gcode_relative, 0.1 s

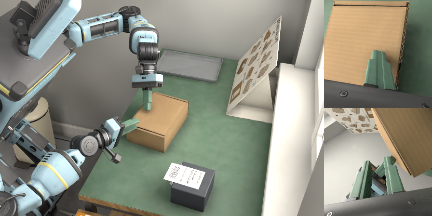R 516 26 115, 43 89 -13, -32 1 -95, 20. L 511 155 95, 24 -59 -77, -94 7 -34, 0. Base. Camera 980 -960 1046, -27 74 -62, 93 36 2

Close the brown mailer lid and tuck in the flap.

T2 G91 G1 X-0.3 Y-0.3 Z-0.8 A0.0 B0.0 C0.0 S0.1
